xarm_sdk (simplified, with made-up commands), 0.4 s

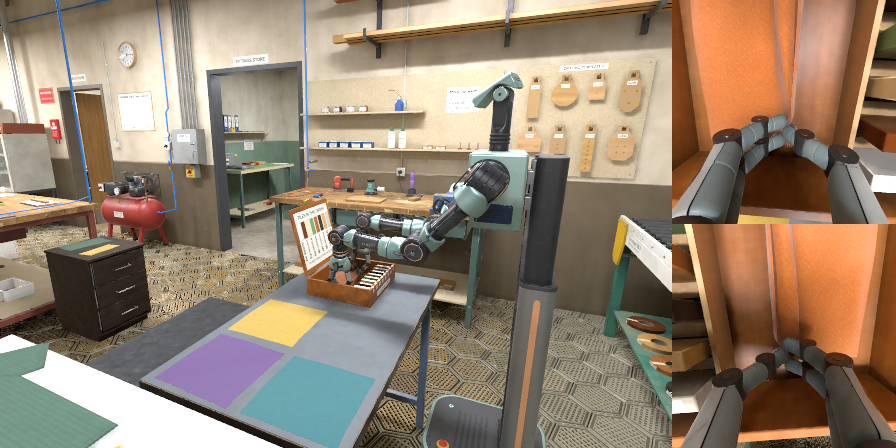R 597 -108 836, 4 11 -99, 100 -1 4, 0, tips 0 -5 144, 12 7 147, -12 8 145. L 599 107 835, 4 -11 -99, -100 1 -4, 0, tips 0 7 143, 12 -5 145, -12 -5 145. Base. Camera 18 1402 1458, 41 -88 -24, -91 -42 0
right.set_servo_cartesian([596.8, -107.5, 836.4, 177.7, -6.4, 89.7])
right.set_gripper_position(0)
right.move_thumb(0.0, -5.0, 143.9)
right.move_index(11.5, 6.7, 146.9)
right.move_middle(-11.5, 7.6, 144.8)
left.set_servo_cartesian([599.1, 107.0, 834.9, -177.6, -6.4, -90.7])
left.set_gripper_position(0)
left.move_thumb(0.0, 6.5, 143.2)
left.move_index(11.5, -5.3, 144.6)
left.move_middle(-11.5, -5.3, 145.3)
base.move(0.0, 0.0, 0.0)

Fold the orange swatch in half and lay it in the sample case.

right.set_servo_cartesian([588.4, -107.8, 827.5, 179.2, -6.5, 89.5])
right.move_thumb(0.0, 4.1, 139.6)
right.move_index(11.5, -5.1, 141.8)
right.move_middle(-11.5, 3.0, 142.8)
left.set_servo_cartesian([590.9, 107.4, 826.4, -179.1, -6.4, -90.5])
left.move_thumb(0.0, -0.7, 139.9)
left.move_index(11.5, -0.1, 142.3)
left.move_middle(-11.5, 2.2, 142.1)
